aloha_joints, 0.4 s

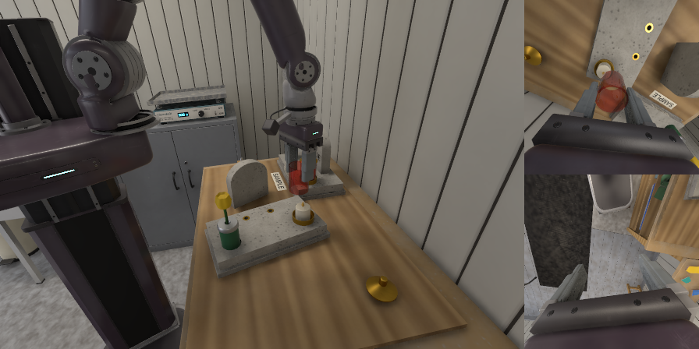R joints -24 7 5 124 0 44 24, 345 -56 348, 0 0 -100, 0 100 0, 94. L joints 64 24 33 99 0 24 28, 225 520 182, -1 0 -100, -100 -3 1, 48. Torso joints 834. Base. Camera 635 205 460, -78 41 -48, 50 87 -7
[1.118, 0.414, 0.570, 1.732, -0.001, 0.423, 0.481, 0.51, -0.419, 0.129, 0.083, 2.160, 0.003, 0.762, 0.417, 1.00, 0.834, 0.000, 0.000, 0.000]

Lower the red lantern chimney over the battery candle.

[1.063, 0.454, 0.572, 1.699, 0.018, 0.409, 0.519, 0.46, -0.419, 0.128, 0.083, 2.161, 0.004, 0.762, 0.417, 1.00, 0.834, 0.000, 0.000, 0.000]
